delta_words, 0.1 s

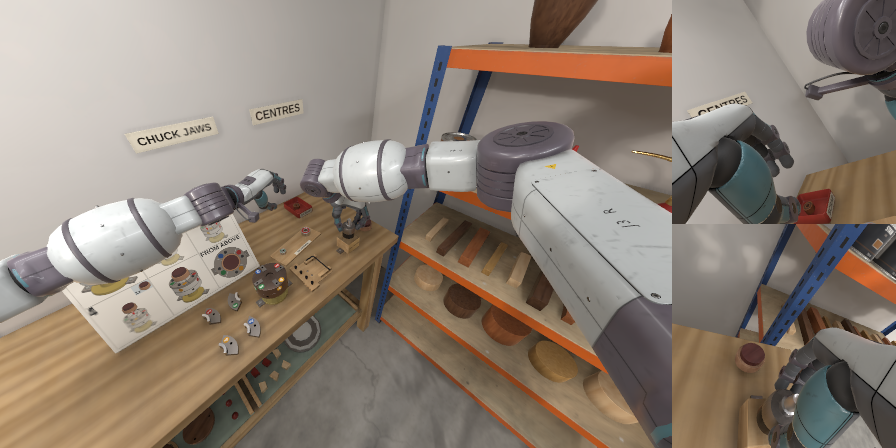R 47 536 625, -2 100 1, 95 1 31, 42, tips 18 25 153, 34 87 154, 9 88 155. L -202 420 632, 19 82 54, -27 57 -77, 36, tips 21 -30 153, 34 -87 154, 8 -87 154. Base. Head 2 40. Camera 644, 0 65 76, 100 0 0

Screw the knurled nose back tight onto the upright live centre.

R left 1 near 1 tipnear 1 cw 18 tipright 1 close 15t505522495i499492498m499490497 L down 2 tipaway 0t500501501i500501500 B500500500
